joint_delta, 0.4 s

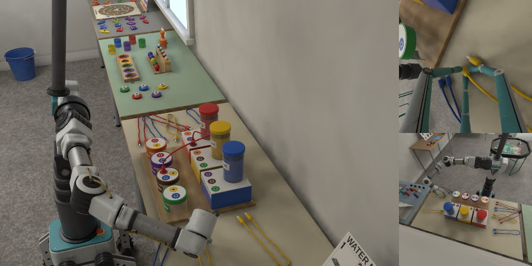R joints -41 89 32 62 -50 90 -123, 426 -577 16, 2 58 -81, -2 -81 -58, 14, tips 0 -15 198, 11 7 198, -10 6 197. Torso joints 202. Base. Camera 163 -1726 1224, 22 81 -54, 96 -28 -3

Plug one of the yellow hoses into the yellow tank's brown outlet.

R601464608539389618608487t500517495i476486489m522488490 B500500500
